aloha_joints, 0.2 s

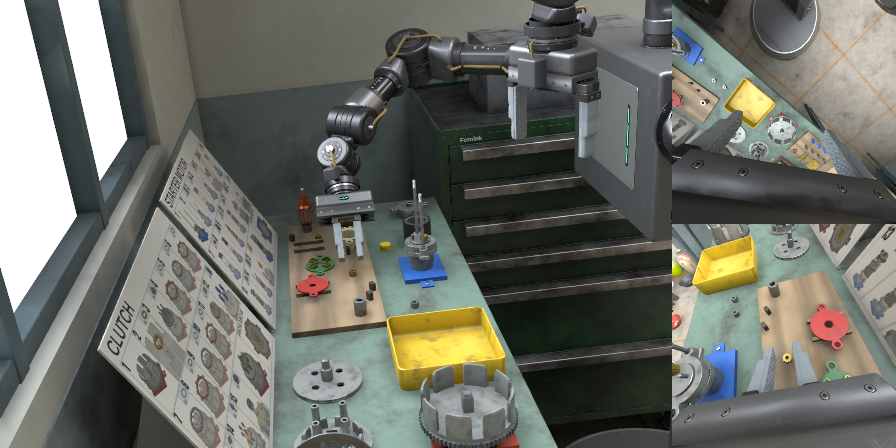R joints 96 34 -117 90 -22 28 -110, 587 -95 856, 1 75 -67, 100 -1 0, 24. L joints 162 41 -113 130 -78 58 -157, 319 271 1160, 0 0 -100, -47 88 0, 110. Torso joints 636. Base. Camera 638 1266 1490, -2 -92 -39, -99 6 -10
[2.835, 0.708, -1.967, 2.264, -1.354, 1.014, -2.748, 1.00, 1.671, 0.589, -2.039, 1.568, -0.380, 0.485, -1.923, 0.22, 0.636, 0.000, 0.000, 0.000]

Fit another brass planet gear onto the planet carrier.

[2.835, 0.709, -1.967, 2.264, -1.354, 1.014, -2.748, 1.00, 1.632, 0.580, -2.047, 1.545, -0.361, 0.474, -1.948, 0.22, 0.636, 0.000, 0.000, 0.000]
